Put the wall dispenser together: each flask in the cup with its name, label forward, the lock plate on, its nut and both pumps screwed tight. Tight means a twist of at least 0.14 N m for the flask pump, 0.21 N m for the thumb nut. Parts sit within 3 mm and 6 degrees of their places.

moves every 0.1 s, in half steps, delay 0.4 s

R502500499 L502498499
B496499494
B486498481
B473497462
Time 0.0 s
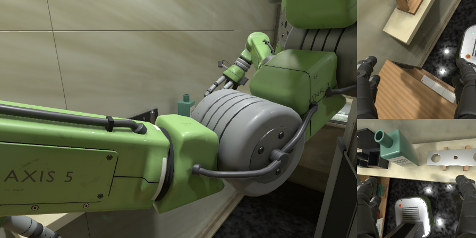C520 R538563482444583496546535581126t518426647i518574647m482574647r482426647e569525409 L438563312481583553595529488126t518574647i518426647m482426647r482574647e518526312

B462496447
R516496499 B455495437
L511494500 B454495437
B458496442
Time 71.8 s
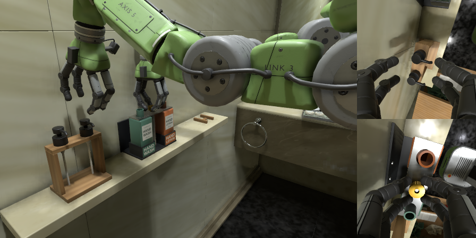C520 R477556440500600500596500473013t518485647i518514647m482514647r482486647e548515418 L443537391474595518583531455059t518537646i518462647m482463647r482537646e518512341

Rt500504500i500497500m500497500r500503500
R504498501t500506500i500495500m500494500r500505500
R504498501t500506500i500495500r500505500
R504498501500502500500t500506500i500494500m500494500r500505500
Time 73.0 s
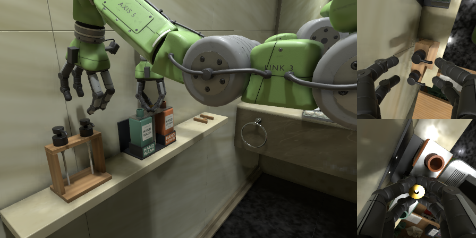C520 R478557440500600500598500480000t519494646i518506646m482506646r482494646e548516418 L443537391474595518583531455059t518537646i518462647m482463647r482537646e518512341

R504496501502614501500
R503496499500612500500
R503496499500612500500e499486502
R504496501499612502500
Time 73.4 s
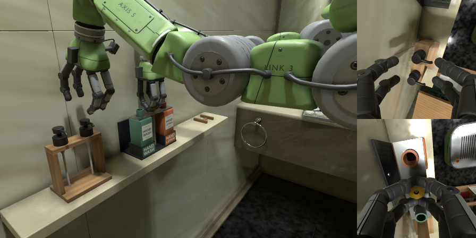C520 R478557440500600500563500423000t520496645i518503644m482504645r482498644e549513418 L443537391474595518583531455059t518537646i518462647m482463647r482537646e518512341

R504496501499614502500
R504496501500614500500
R504496501500612500500
R504496501500612500500
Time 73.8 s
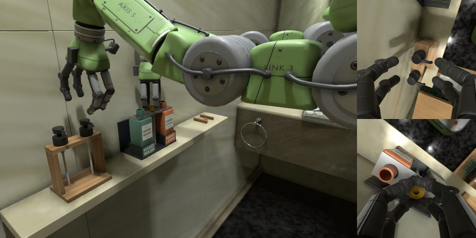C520 R477557440500600500478500402000t520496645i518503644m482504645r482498644e550510417 L443537391474595518583531455059t518537646i518462647m482463647r482537646e518512341

R504496501499614502500e499484502
R503496499500614500500
R503496499500612500500
R503496499500612500500
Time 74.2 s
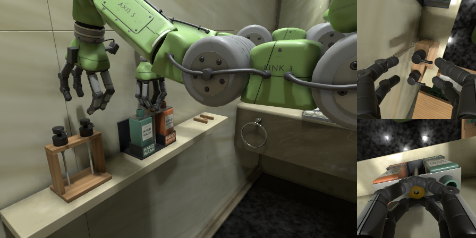C520 R477557440500600500420500440000t520496645i518503644m482504645r482498644e551507417 L443537391474595518583531455059t518537646i518462647m482463647r482537646e518512341

R506496499501612503500
R506496499502614501500e500492500
R503496499500614500500e496496502
R503496499500612500500e495498504
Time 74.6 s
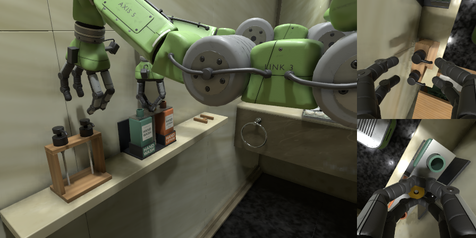C520 R477557440500600500401500517000t520496646i518503644m482505645r482498644e551503417 L443537391474595518583531455059t518537646i518462647m482463647r482537646e518512341

R503496499499606502500e496498502
R504496498499568502500
R503496499500528500500
R503496499m500467477
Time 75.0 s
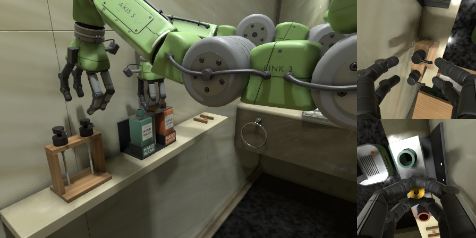C520 R478557441500600500444500583000t520496646i518503644m482505645r482498644e551500417 L443537391474595518583531455059t518537646i518462647m482463647r482537646e518512341

hold
Ri500471480m500468478
Rt498516490i500480487m500476485r500519488
Rt499501497i500497498m500495496r500502498
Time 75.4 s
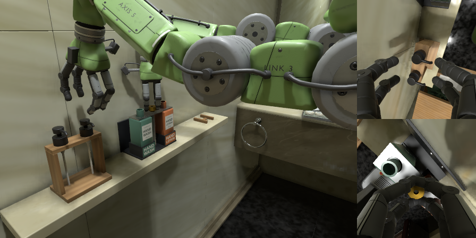C520 R478557441500600500482500598000t520496646i518502644m482504645r482498644e551500417 L443537391474595518583531455059t518537646i518462647m482463647r482537646e518512341

Rt499491500i500510502m500508500r500489502
R504496498500492500500t499490501i500512502m500511501r500487503
R504494498500454500500t499490502i500514503m500512502r500486503
R504498498500414500500t499496501i500510502r500489503
R503500499500392500500i500503501m500502501r500497501
R503502502500388500500i500499500r500501500
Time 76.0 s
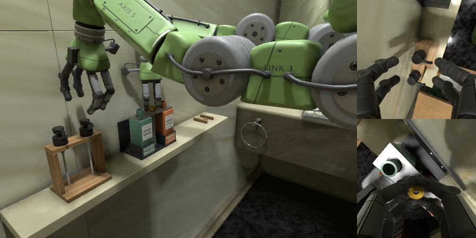C520 R478557441500600500480500598003t519489645i518508645m482509645r482491645e551500417 L443537391474595518583531455059t518537646i518462647m482463647r482537646e518512341

R503500502500386500500m500498500
R503500499500386500500r500502500
R503498499500386500500
R504498498500386500500r500501500
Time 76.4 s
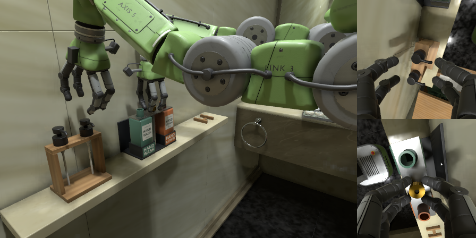C520 R478557440500600500429500570016t518485646i518516647m482516647r482483647e551502417 L443537391474595518583531455059t518537646i518462647m482463647r482537646e518512341

R503498499500388500500
R503498499500388500500
R503498499500386500500
R504500501500386500500
